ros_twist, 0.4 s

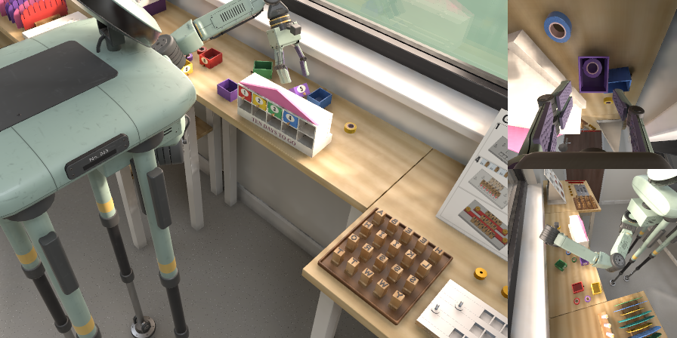R 732 -1 993, -14 -57 -81, 97 -23 0, 62. Base. Camera -265 -789 1862, 51 48 -71, 70 -71 2

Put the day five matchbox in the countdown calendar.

twist: {linear: {x: 0.002, y: -0.001, z: -0.009}, angular: {x: -0.02, y: 0.00, z: 0.00}}
gripper: {position: 0.062}
cmd_vel: {linear: {x: 0.000, y: 0.000}, angular: {z: 0.000}}
